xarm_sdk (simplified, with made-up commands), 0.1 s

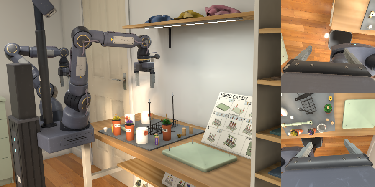R 338 -423 337, 0 0 -100, 0 -100 0, 110. L 222 271 287, 0 0 -100, 0 -100 0, 110. Base. Camera -676 -1650 564, 62 77 -17, 78 -63 -4
right.set_servo_cartesian([338.0, -423.4, 337.4, 180.0, 0.1, -0.1])
right.set_gripper_position(850)
left.set_servo_cartesian([222.1, 271.1, 287.2, 180.0, 0.1, 0.0])
left.set_gripper_position(850)
base.move(0.0, 0.0, 0.0)

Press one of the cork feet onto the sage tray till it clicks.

right.set_servo_cartesian([338.3, -423.0, 337.3, 179.9, 0.1, -0.1])
left.set_servo_cartesian([222.5, 271.3, 287.2, 179.9, 0.1, 0.0])
base.move(-4.7, -26.0, 3.1)
